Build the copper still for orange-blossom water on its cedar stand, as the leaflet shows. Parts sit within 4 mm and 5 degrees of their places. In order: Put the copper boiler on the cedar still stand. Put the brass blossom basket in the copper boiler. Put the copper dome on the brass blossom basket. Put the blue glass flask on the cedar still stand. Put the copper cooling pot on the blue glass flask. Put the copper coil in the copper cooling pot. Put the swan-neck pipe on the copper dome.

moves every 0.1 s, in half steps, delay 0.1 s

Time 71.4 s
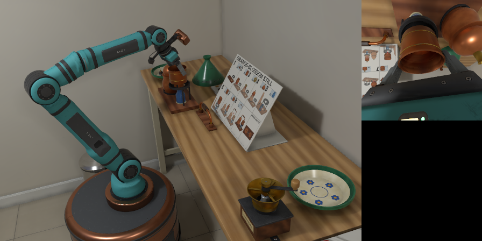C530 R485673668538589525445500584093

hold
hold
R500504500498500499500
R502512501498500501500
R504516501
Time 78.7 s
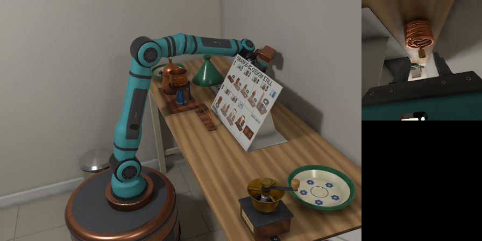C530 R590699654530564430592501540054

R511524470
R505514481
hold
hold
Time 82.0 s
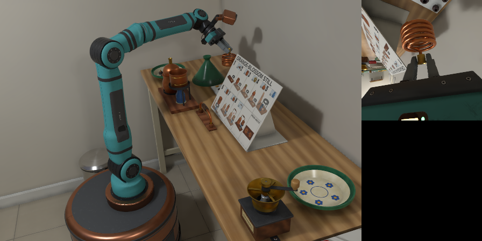C530 R550657686565564459553501585022

R407460490502452501500
R408464487502452501500
R407468484502450501500
R408470480500450500500
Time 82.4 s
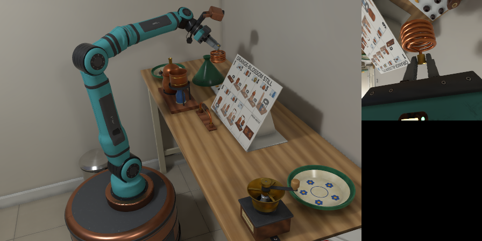C530 R535651685573564476530501595022

R407472478500450500500
R408474474500452500500
R408478472502452501500
R413480471502456501500
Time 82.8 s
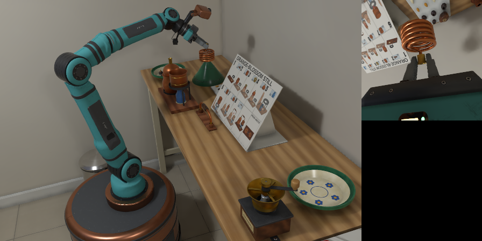C530 R519647681577564499500502600022

R416484472502458501500
R413486469500458500500
R406490465500456500500
R394496462500454500500
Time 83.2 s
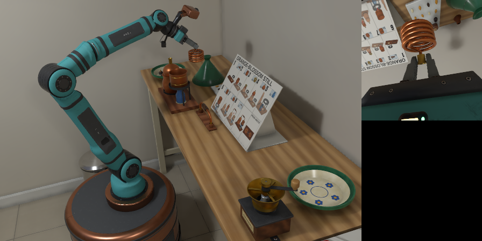C530 R506645677574565517476501597022

R391506461500454500500
R402522464500458500500
R421536471500464500500
R447542481500474500500
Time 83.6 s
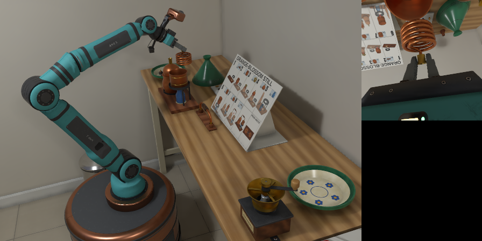C530 R490647671568565535453501588022

R469538491500482500500
R487524496
hold
hold
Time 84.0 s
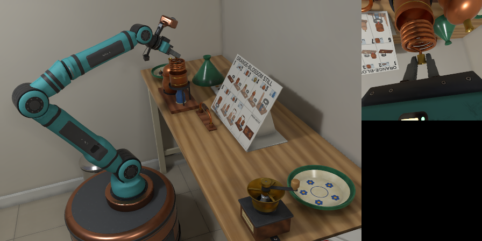C530 R485652669564565542445501583022

R499500502
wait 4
R499500502
hold
hold
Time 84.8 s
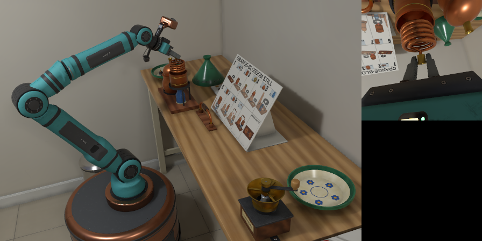C530 R485653669564565542445501583022

hold
R500508500
R501518498
R501534498
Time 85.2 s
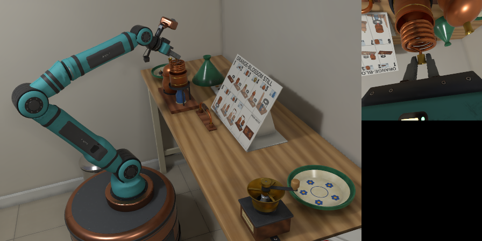C530 R485654669564565542445501583022

R500544500498500499500
R500550500
R500552500
R500548500
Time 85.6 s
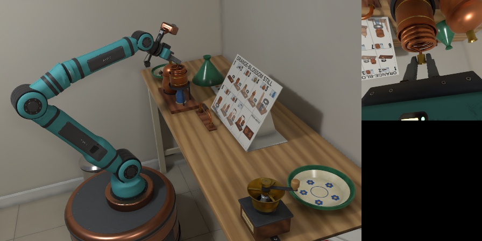C530 R485661669564565541445502583022

R500544500
R499536502
R499528502
R498522501
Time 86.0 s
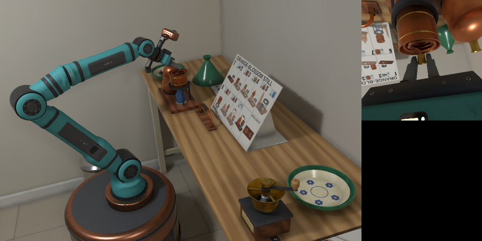C530 R485668669564565541445502583022

R500516500
hold
R500504500
hold
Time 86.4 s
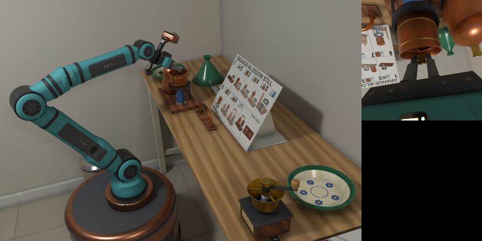C530 R485670669564565541445502583022

hold
R499502502500500500521
hold
hold
hold
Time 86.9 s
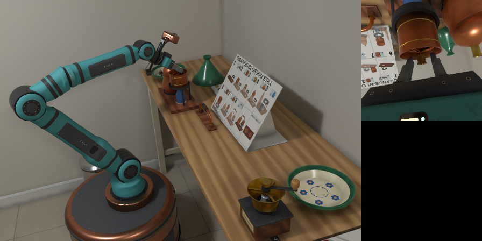C530 R485670669564565541445502583043

R500498500
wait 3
R489490495
R477478487
R460462478505508504500
R454452472510516509512
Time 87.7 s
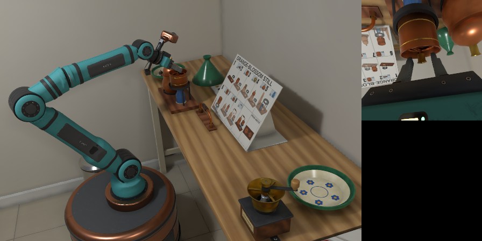C530 R483669667564565541445502583043

R460450474513522512500
R471454477513522512500
R485472471515524515500
R494492461515526515500
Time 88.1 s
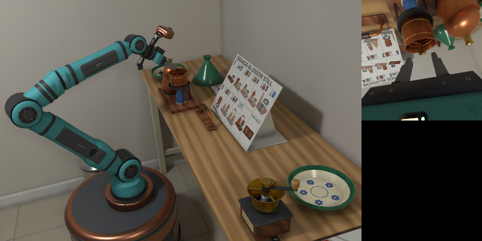C530 R477661663565566539454493589054

R500508450518530518500
R500520442520534518500
R500526440521536521500
R500528440521536521500
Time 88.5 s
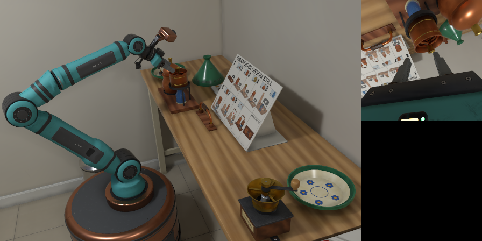C530 R477663654564569535473478594055

R504530441521536521500
R508532444519538520500
R511530445519538520500
R517530449519538520500
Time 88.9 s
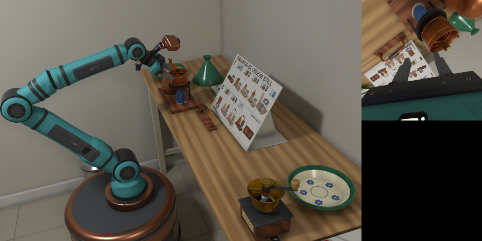C530 R478668645563572530495465594055

R520528450521536521500
R524530453521536521500
R528528454521538521500
R531528455521538522500
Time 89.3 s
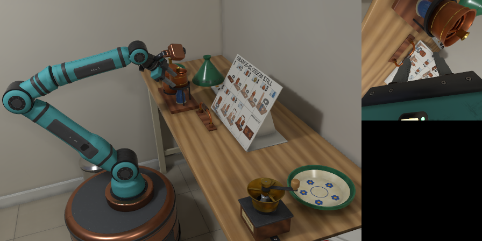C530 R481673637560576527518455587055

R535526458521538522500
R538526461521536521500
R542526462521536521500
R543526464521536521500
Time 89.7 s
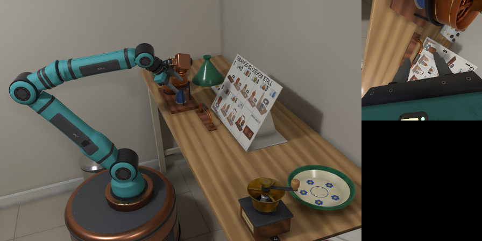C530 R487677631556579525540448575055

R547526466521538521500
R549526468521538521500
R549526468521538521500
R550528469521536521500
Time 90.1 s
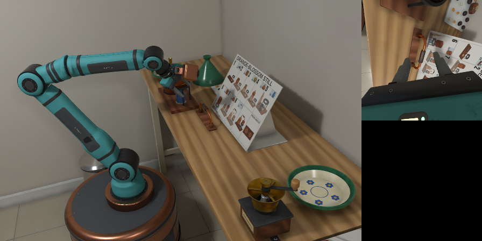C530 R494681626551583523560446558055

R552532471521536521500
R554536472521536521500
R555540476519536520500
R553544482517532519500
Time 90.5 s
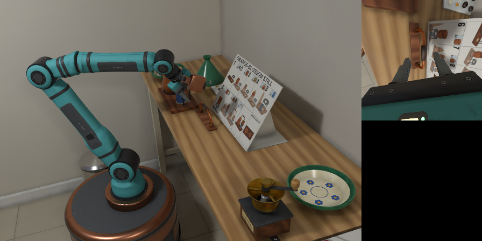C530 R502687622546585524576448538055

R542542491515526515500
R530536498511520512500
R515522500
R506510500503506503500
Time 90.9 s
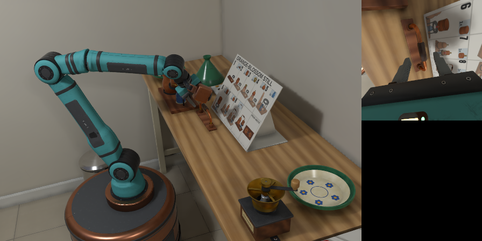C530 R508693621543587524584452525055

hold
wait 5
R498496499
hold
hold
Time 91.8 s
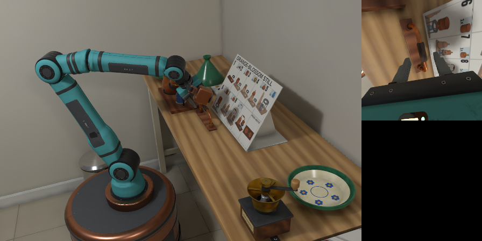C530 R509693621543587524584452524055

R498498499
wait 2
R504508501
R509518505502500501500
R516532509
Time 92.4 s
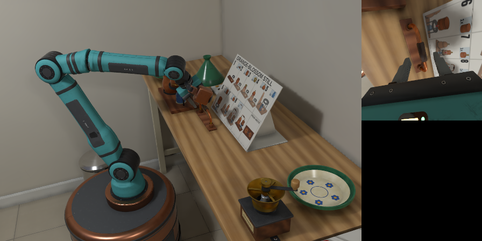C530 R509694621543587524584452524055

R521540512504498499500
R523544513
R521544512
R518536509500500500500
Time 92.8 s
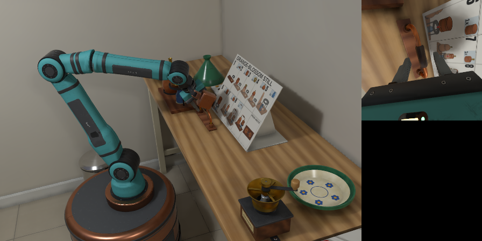C530 R513701623543587526584452524055

R512526508
hold
R501506502
hold
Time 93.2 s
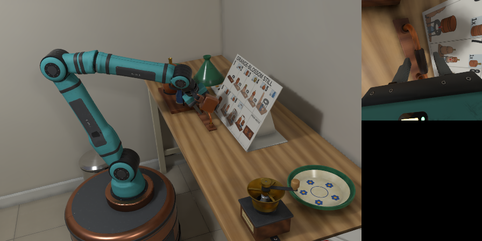C530 R515704624542587526584452524055

hold
hold
R498498499500500500460
R498498499500500500460
R498498499500500500460
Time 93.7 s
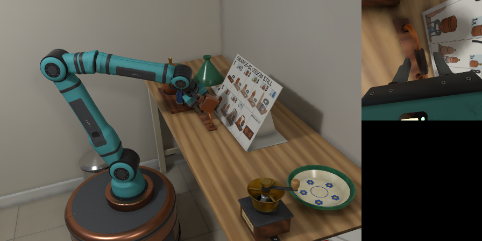C530 R515705624542587526584452524042

R498498499500500500477
hold
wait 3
R498484499
R498466501
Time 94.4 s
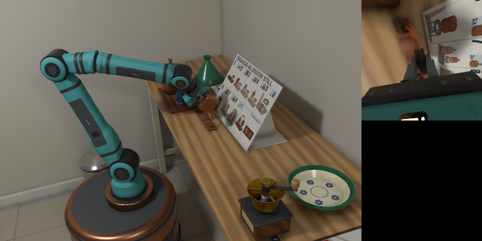C530 R515705624542587526584452524020

R498434501
R496408501
R496384501
R496368501
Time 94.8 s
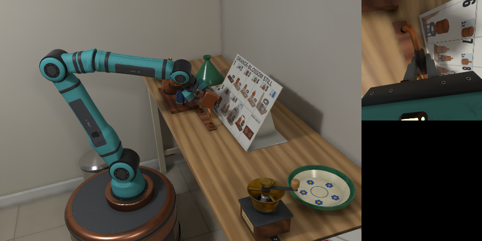C530 R515697624542587526584452524020

R498360501
R497358503
R493358509
R486362519500498500500
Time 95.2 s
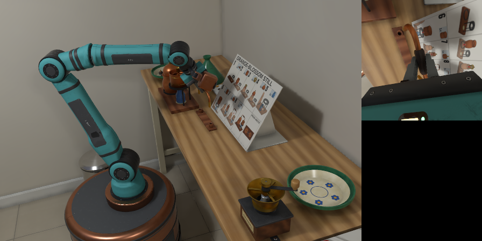C530 R514676624542587526584452524020

R476370541
R464384561
R451406584
R443430600
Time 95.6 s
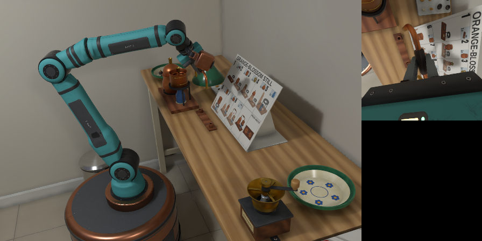C530 R511654631542587525584452524020

R435456611
R434478616502498501500
R434492616
R434500616
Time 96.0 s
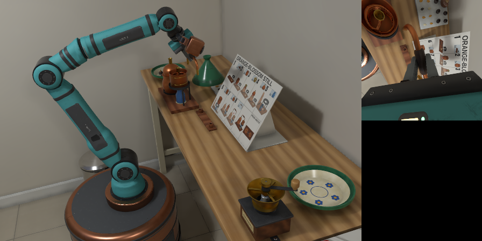C530 R502647645542587525584452524020

R436504615
R436508615
R437510613
R437512613
